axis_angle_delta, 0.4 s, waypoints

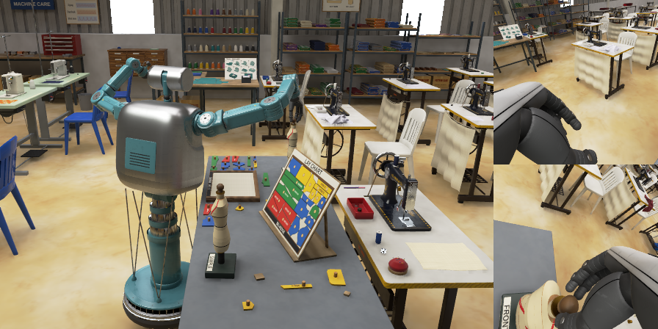R 518 -495 315, -19 4 -98, 95 -24 -19, 29, tips 15 24 125, 24 69 125, 6 69 125. L 497 347 410, 11 -56 -82, -98 -20 0, 19, tips 15 -23 124, 16 -71 125, 7 -43 74. Base. Camera -1616 -1302 854, 84 43 -33, 46 -89 1

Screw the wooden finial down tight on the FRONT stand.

right position: -0.1 0.2 0.0; rotation: 0.00 0.01 1.00 50.6; gripper: 2.9; thumb: 0.0 0.1 0.0; index: 0.0 -0.1 0.0; middle: 0.0 -0.1 0.0
left position: 0.0 0.0 0.0; gripper: 1.9; thumb: 0.0 0.0 0.0; index: 0.0 0.1 0.0; middle: 0.0 0.0 0.0
base: 0.0 0.0 0.0
